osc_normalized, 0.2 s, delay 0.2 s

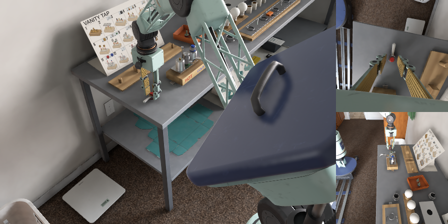R 849 -299 837, 0 0 -100, 100 5 0, 44. Base. Camera -39 521 1842, 50 -52 -69, -75 -66 -5

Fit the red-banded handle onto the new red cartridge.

[0.001, -0.002, -0.030, 0.000, 0.000, 0.000, 0.50, 0.000, 0.000, 0.000]
